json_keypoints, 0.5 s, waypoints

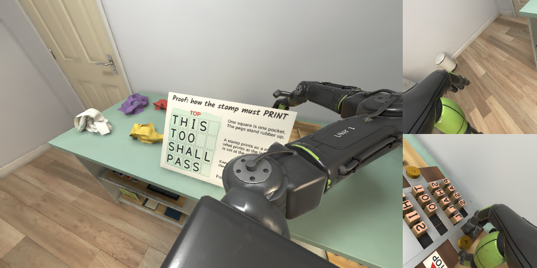R 14 -814 62, 0 0 -100, 45 -89 0, 33, tips 15 23 124, 24 71 125, 7 71 125, -10 40 66, -21 38 59. L 523 267 226, 0 0 -100, -100 0 0, 96, tips 15 12 123, 21 -106 124, 4 -106 125, -13 -107 122, -28 -104 102. Base. Head -60 40. Camera 61 -75 466, 38 -66 -65, -87 -50 0
{"right": {"points": [14.2, -814.1, 181.9, 2.8, -790.4, 61.9, 26.2, -837.4, 61.8], "thumb": [14.8, 23.4, 124.0], "index": [24.1, 70.8, 125.4], "middle": [6.6, 71.0, 124.9], "ring": [-9.6, 39.9, 66.1], "little": [-21.3, 38.4, 59.0]}, "left": {"points": [523.1, 267.1, 345.8, 465.0, 267.0, 225.9, 581.0, 266.9, 225.8], "thumb": [15.1, 12.0, 123.1], "index": [21.1, -105.7, 124.2], "middle": [4.0, -106.2, 125.3], "ring": [-12.5, -106.9, 121.5], "little": [-28.1, -104.4, 102.2]}, "base": [0.0, 0.0, 0.000], "head": [-1.052, 0.701]}

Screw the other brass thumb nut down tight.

{"right": {"points": [15.0, -813.9, 177.2, -7.9, -801.1, 57.2, 38.2, -825.9, 57.2], "thumb": [14.8, 22.6, 124.2], "index": [24.3, 71.1, 124.8], "middle": [6.6, 70.9, 124.9], "ring": [-9.7, 39.9, 66.2], "little": [-21.1, 38.4, 59.1]}, "head": [-1.050, 0.700]}
